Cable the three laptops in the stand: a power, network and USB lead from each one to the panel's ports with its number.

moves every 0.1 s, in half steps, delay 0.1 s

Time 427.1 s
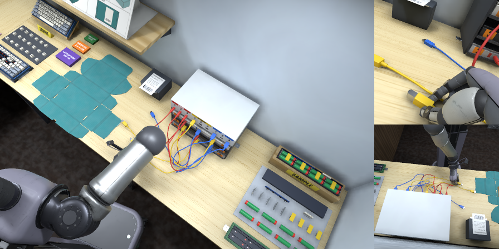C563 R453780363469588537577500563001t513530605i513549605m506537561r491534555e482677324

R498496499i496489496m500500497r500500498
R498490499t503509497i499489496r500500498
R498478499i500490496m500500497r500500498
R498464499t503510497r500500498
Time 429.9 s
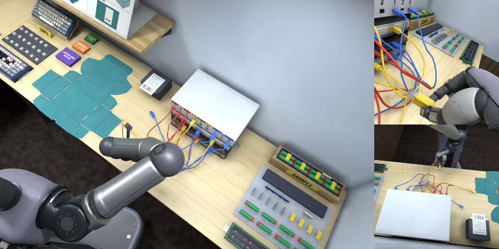C563 R480743338525588541585501447001t514530604i513550605m506538552r491536547e497660302

R625468535499506497500e527498421
R625470539t501512496i502488496
R623474543500504500500t502514495i503486495
R619476545t502516494i503484494
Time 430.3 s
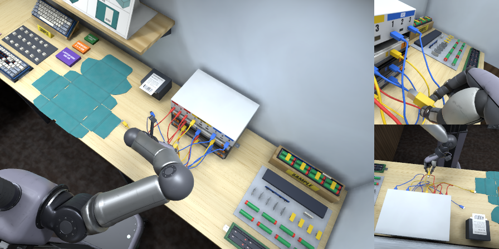C563 R502737343527588539582500443001t514530604i513550605m506538552r491536547e502658287

R604480544t502518493i503481492
R587484537t502520492i502480491
R559488526t502522491i502479490
R531492515501500498500t503518493i499482492
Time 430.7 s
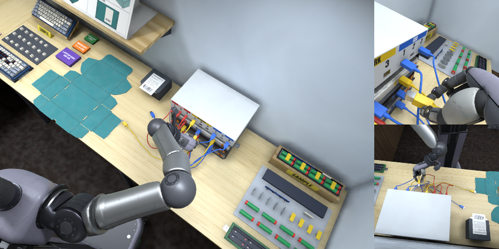C563 R519734349527588539582501442001t514530604i516549605m506538552r491536547e503659284

R511494506t504511496i498488495
Rt505509497i498490496
Rt506509497
Ri500491497
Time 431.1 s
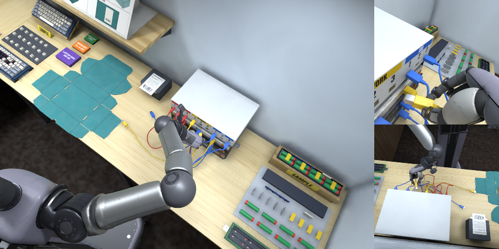C563 R525733352527588539582500442001t512530604i515549605m506538552r491536547e503659284

Ri501492497
Rt500511496
hold
Rt498510497i501491497
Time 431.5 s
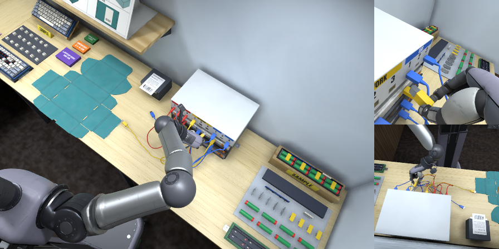C563 R525733352527588539582500442001t517530604i513550605m506538552r491536547e503659284

hold
hold
hold
hold
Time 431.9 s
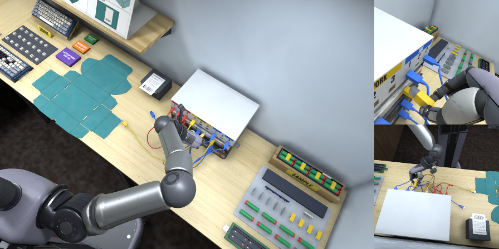C563 R525733352527588539582500442001t515530604i513550605m506538552r491536547e503659284

hold
hold
R502504508501494498500t500509497i502489496
R505510516501488498500
R508512518502486496500
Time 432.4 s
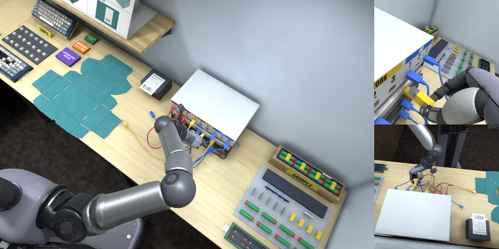C563 R525733352527588539582500443001t515530604i513550605m506538552r491536547e503659284

R508508518501488498500
R509504516501494498500
R507500516
R505498512
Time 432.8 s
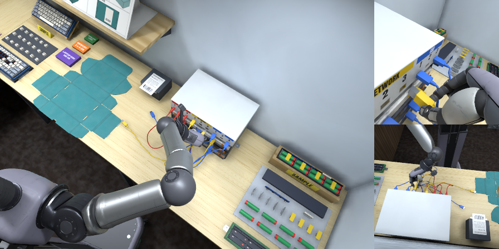C563 R526735355525587541586500448001t515530604i513550605m506538552r491536547e503660286

hold
Rt499509497
R498498499
hold
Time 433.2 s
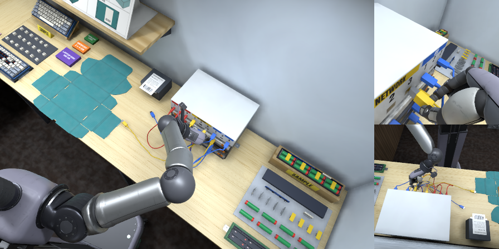C563 R527735357526587542586499449001t515530604i513550605m506538552r491536547e503660287

hold
hold
R497498501495498497500
R497498501489498494500
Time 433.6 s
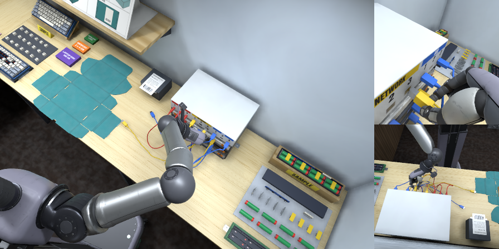C563 R527735357526587542586499449001t514530604i513550605m506538552r491536547e503660287

R497500501486498492500
R496500503485498494500
R498500504489498496500
hold
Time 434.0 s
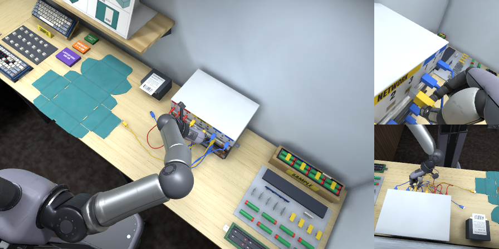C563 R527736357528589536586493450001t514530604i513550605m506538552r491536547e501659290

R501498503
R503498504
R502498505
R502498505
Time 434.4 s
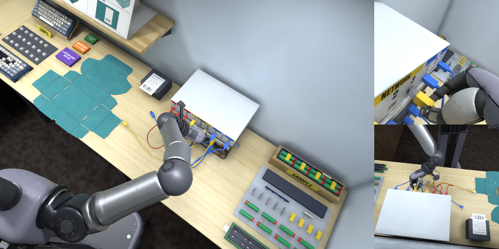C563 R528736357529590534586491451001t514530604i513550605m506538552r491536547e501659292

R502498505
R502498505t500510497i502488496
R502498505t500513496i502486495
Rt501515495i503484494
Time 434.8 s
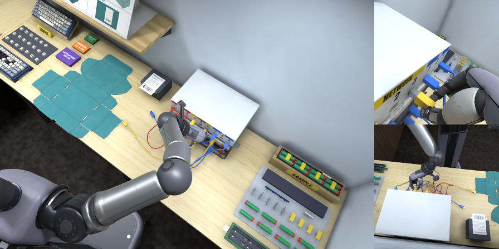C563 R528736358528590534586491451001t513530604i513550605m506538552r491536547e501659292

Rt502517494i503482493
Rt503519492i504480491
Rt503521491i504478490
hold
